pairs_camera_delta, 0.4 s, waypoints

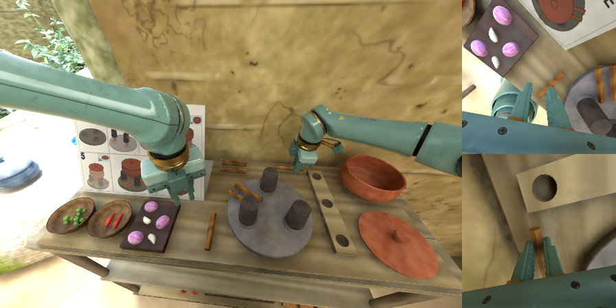R 241 49 601, 2 65 76, -11 75 -65, 15. L -112 101 386, -1 75 66, 91 -27 32, 23. Base. Head 5 41. Camera 1284, 0 -75 -66

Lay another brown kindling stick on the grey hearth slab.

R: position x=-1 y=+36 z=-63 rotation rx=-6.0 ry=-19.0 rz=-17.8 grip=-5 | L: position x=+0 y=+0 z=+0 | base forward=+0 left=+0 turn_left=+0.0
